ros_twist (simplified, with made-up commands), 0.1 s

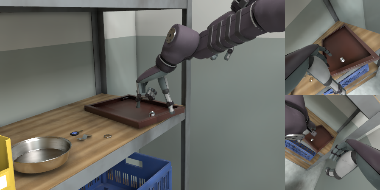R 521 -49 205, 0 0 -100, 100 0 0, 29, tips 15 20 139, 21 64 140, 4 64 140, -12 66 136, -27 68 121. L 672 130 51, 0 0 -100, -100 8 0, 82, tips 15 25 137, 15 -109 140, 7 -35 80, -9 -32 70, -22 -31 63. Camera 179 945 341, 53 -81 -25, -84 -55 -2

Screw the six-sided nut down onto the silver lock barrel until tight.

right_twist: {linear: {x: 0.000, y: 0.000, z: 0.000}, angular: {x: 0.00, y: 0.00, z: 0.00}}
right_gripper: {position: 0.030}
right_thumb: {thumb_x: 0.000, thumb_y: 0.000, thumb_z: 0.000}
right_index: {index_x: 0.000, index_y: 0.000, index_z: 0.000}
right_middle: {middle_x: 0.000, middle_y: 0.000, middle_z: 0.000}
right_ring: {ring_x: 0.000, ring_y: 0.000, ring_z: 0.000}
right_little: {little_x: 0.000, little_y: 0.000, little_z: 0.000}
left_twist: {linear: {x: 0.001, y: 0.006, z: 0.001}, angular: {x: 0.00, y: 0.00, z: 0.00}}
left_gripper: {position: 0.079}
left_thumb: {thumb_x: 0.002, thumb_y: -0.026, thumb_z: 0.013}
left_index: {index_x: 0.001, index_y: 0.020, index_z: 0.000}
left_middle: {middle_x: 0.000, middle_y: 0.000, middle_z: 0.000}
left_ring: {ring_x: 0.000, ring_y: 0.000, ring_z: 0.000}
left_little: {little_x: 0.000, little_y: 0.000, little_z: 0.000}
